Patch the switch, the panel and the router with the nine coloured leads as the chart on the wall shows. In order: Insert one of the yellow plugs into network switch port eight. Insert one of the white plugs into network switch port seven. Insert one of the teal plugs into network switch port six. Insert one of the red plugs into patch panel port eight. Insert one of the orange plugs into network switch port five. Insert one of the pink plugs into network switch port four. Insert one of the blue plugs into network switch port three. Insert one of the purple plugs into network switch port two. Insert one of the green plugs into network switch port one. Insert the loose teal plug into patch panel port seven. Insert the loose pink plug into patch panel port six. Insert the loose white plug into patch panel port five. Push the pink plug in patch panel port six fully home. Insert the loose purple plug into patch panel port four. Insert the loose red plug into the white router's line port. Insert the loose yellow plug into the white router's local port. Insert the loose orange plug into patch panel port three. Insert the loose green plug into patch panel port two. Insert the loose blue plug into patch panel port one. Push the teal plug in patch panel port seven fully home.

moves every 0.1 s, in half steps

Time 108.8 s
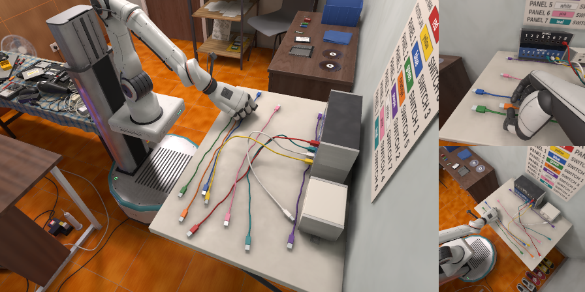C546 R513672468528586543584500446005t524548655i526586657m509562605r486557594l470556584e390575510

hold
hold
Rt500504500i500495500
hold
Rt500504500i501495500
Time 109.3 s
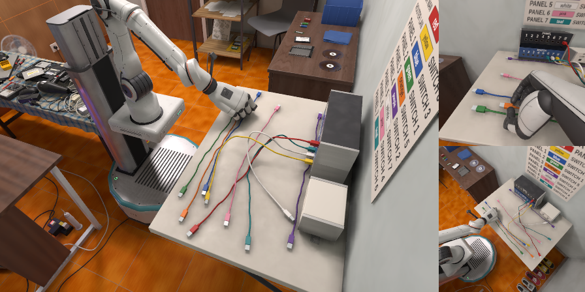C546 R513672468528586543584500446001t525550655i525583657m509562605r486557594l470556584e390575510

Rt499499500i500499500
Rt500504498i501495497m500500499r500500499l500500499
Rt501509496i502490495m500500495r500500496l500500496
Rt501513494i502486493l501500496
